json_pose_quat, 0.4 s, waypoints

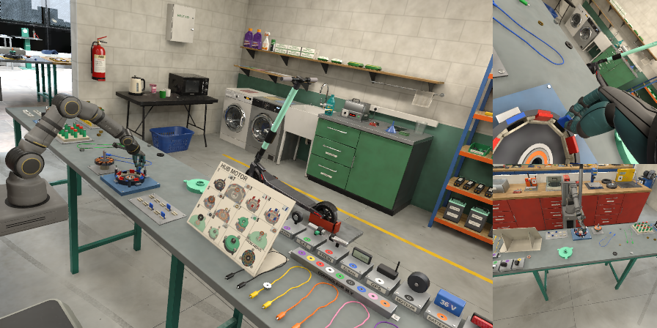R 584 90 71, 1 0 -100, 95 31 1, 0, tips 12 34 104, 19 46 105, 4 46 105. Base. Camera -276 -1400 773, 70 62 -34, 69 -70 15
{"arm": {"position": [0.584, 0.090, 0.071], "rotation": [0.001, 0.589, 0.808, 0.003], "gripper": 0.000, "thumb": [0.012, 0.034, 0.104], "index": [0.019, 0.046, 0.105], "middle": [0.004, 0.046, 0.105]}, "base": [0.000, 0.000, 0.000]}

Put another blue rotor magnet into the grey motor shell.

{"arm": {"position": [0.585, 0.089, 0.066], "rotation": [-0.008, 0.576, 0.817, -0.012], "thumb": [0.013, 0.053, 0.096], "index": [0.017, 0.036, 0.101], "middle": [0.004, 0.037, 0.100]}}
